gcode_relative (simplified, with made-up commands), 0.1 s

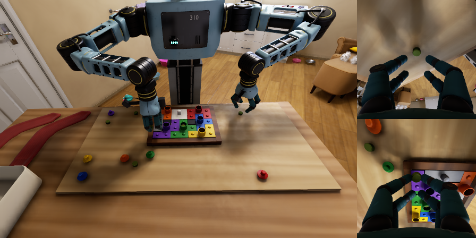R 441 -129 91, 1 4 -100, -100 -3 -1, 15, tips 19 -15 131, 19 15 131, -19 11 129, -19 -9 129. L 291 261 57, -18 16 -97, -69 -73 0, 35, tips 19 25 131, 19 -26 132, -19 -25 131, -19 25 131. Base. Camera 881 -23 522, -74 -3 -67, 0 100 -4

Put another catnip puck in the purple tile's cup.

T1 G91 G1 X-6.8 Y9.6 Z-0.1 A0.0 B0.0 C0.0 S0.0
T2 G91 G1 X0.0 Y0.3 Z-0.1 A0.0 B0.0 C0.0 S34.3
